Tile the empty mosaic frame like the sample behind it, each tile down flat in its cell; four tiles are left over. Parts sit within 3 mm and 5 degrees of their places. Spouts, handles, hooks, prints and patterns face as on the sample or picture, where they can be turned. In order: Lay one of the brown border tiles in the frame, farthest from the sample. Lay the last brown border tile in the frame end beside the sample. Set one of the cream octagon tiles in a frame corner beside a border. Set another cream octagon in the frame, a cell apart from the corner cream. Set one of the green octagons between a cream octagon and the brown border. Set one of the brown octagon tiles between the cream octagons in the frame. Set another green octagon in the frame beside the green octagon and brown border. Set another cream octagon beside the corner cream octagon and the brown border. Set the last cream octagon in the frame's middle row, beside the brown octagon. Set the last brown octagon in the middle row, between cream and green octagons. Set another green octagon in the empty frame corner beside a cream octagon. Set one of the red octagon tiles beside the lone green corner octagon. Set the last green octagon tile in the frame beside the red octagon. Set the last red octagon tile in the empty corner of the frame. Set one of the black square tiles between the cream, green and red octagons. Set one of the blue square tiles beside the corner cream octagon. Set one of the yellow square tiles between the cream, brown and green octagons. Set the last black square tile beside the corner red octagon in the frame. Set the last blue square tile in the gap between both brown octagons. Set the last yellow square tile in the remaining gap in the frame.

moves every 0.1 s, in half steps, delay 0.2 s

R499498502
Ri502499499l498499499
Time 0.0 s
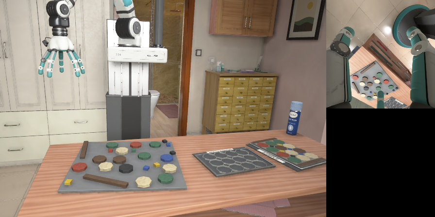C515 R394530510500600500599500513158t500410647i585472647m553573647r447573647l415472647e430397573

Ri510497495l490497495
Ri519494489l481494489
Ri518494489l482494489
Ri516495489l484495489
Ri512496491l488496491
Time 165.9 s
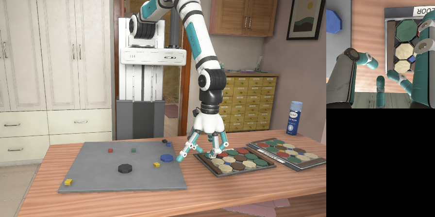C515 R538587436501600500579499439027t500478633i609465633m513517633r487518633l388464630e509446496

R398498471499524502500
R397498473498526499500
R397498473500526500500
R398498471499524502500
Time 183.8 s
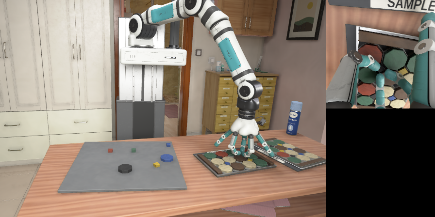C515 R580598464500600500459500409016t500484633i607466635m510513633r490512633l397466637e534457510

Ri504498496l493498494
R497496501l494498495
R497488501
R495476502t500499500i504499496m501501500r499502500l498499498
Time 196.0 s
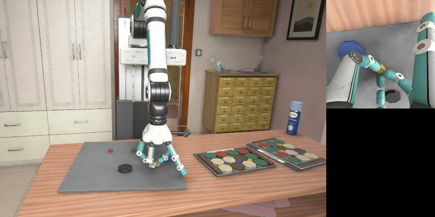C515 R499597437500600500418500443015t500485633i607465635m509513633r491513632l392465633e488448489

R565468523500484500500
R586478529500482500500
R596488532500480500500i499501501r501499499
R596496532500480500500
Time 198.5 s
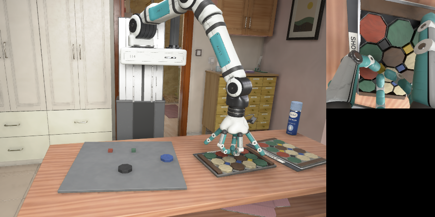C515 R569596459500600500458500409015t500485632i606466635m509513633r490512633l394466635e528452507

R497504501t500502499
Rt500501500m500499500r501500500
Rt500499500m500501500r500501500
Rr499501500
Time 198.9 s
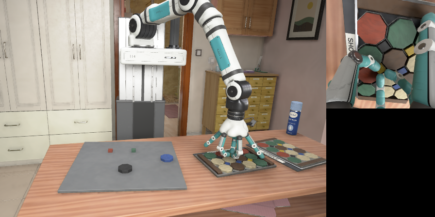C515 R569598459500600500458500409015t500485633i606466635m509513633r490512633l394466635e528454506

Rt500498500m501501500
Rt500498500m501502500r499501500
Rt500498500m502502500r499502500
hold
Rt500499500r499501500
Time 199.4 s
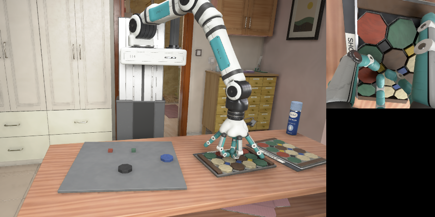C515 R569598459500600500458500409019t500482633i606466635m511515633r489514633l394466635e528454506

R499488502
R499474502t500499500m501501500r499501500
R497454501t500495500i502499498m503504500r497504500l498499498
R496438503t500492500i504498496m504506500r496507500l496499496
R496428503t500489500i505498495m506508500r494509500
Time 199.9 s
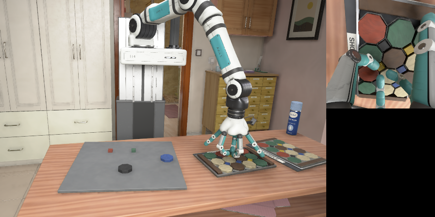C515 R569595459500600500458500409021t500482633i606466635m511515633r489515633l394466635e528452507

R499426502t500490501i505499496m506508501r494509501
R500440500i503499497m504506501r496506501
R497458501
R497478501
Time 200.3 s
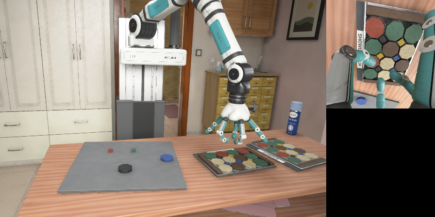C515 R569581459501600500458500409042t500470633i611464631m517523633r483524633l394466635e525440510

Ri501500499
hold
hold
hold
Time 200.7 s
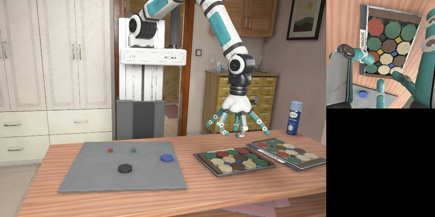C515 R569575459500600500458500409049t500467634i612463629m519526634r481527633l394466635e524437511

hold
hold
hold
hold
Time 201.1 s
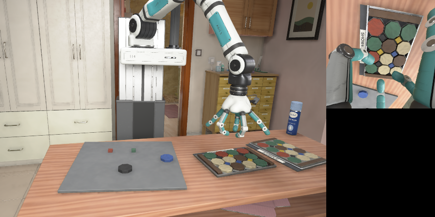C515 R569575459500600500458500409049t500467634i613464629m519526634r481527633l394466635e524437511

hold
hold
hold
hold
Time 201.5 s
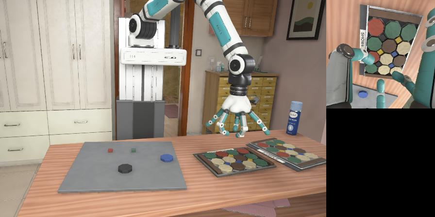C515 R569576459500600500458500409049t500467634i613464629m519526634r481527633l394466635e524437511

done
